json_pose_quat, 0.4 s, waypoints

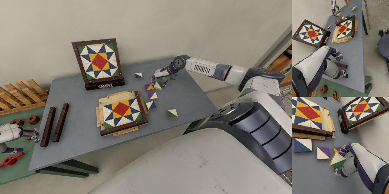R 505 -419 871, 0 0 -100, 82 57 0, 49, tips 15 14 124, 23 78 125, 6 78 125, -10 42 56, -22 41 51. L 479 270 962, 0 1 -100, -26 97 1, 38, tips 15 -20 125, 24 -74 125, 6 -73 125, -10 -40 66, -21 -39 59. Base. Head -35 52. Camera 111 -42 1432, 50 -35 -79, -57 -82 0
{"right": {"position": [0.505, -0.419, 0.871], "rotation": [0.000, 0.461, 0.887, -0.001], "gripper": 0.049, "thumb": [0.015, 0.014, 0.124], "index": [0.023, 0.078, 0.125], "middle": [0.006, 0.078, 0.125], "ring": [-0.010, 0.042, 0.056], "little": [-0.022, 0.041, 0.051]}, "left": {"position": [0.479, 0.270, 0.962], "rotation": [0.000, 0.129, -0.992, -0.004], "gripper": 0.038, "thumb": [0.015, -0.020, 0.125], "index": [0.024, -0.074, 0.125], "middle": [0.006, -0.073, 0.125], "ring": [-0.010, -0.040, 0.066], "little": [-0.021, -0.039, 0.059]}, "base": [0.000, 0.000, 0.000], "head": [-0.603, 0.915]}

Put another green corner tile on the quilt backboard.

{"right": {"position": [0.536, -0.318, 0.871], "rotation": [0.000, 0.345, 0.939, 0.000], "gripper": 0.035, "thumb": [0.015, 0.027, 0.122], "index": [0.023, 0.071, 0.124], "middle": [0.007, 0.071, 0.123], "ring": [-0.011, 0.044, 0.055], "little": [-0.022, 0.042, 0.051]}, "left": {"position": [0.479, 0.271, 0.961], "little": [-0.021, -0.039, 0.060]}, "head": [-0.601, 0.916]}
